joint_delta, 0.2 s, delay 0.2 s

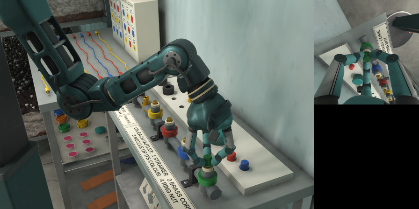R joints 88 18 105 -10 -84 -167, 77 -448 971, 0 0 -100, 23 97 0, 15, tips 0 -16 152, 15 9 151, -13 8 152. Torso joints 766. Base. Camera -560 -566 1468, 82 30 -48, 32 -95 -5

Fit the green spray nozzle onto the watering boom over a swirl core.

R501495490500516502485t500509496i488492494m513492492 B500500500
